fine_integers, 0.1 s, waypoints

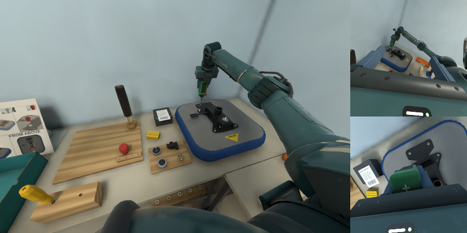R 665 -416 275, 32 -12 -94, -30 -95 2, 42. L 377 207 581, 25 -97 -7, -96 -25 15, 110. Base. Head -21 39. Camera 110 -30 570, 73 -27 -63, -35 -94 0
66505,-41579,27514,29934,-4484,5140,4191,37676,20690,58115,15030,-9925,12413,11000,0,0,0,-3613,6801

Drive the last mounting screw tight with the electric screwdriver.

66416,-41651,27645,29848,-4652,5236,3377,37648,20659,58114,15028,-9926,12417,11000,0,28,5,-3612,6799
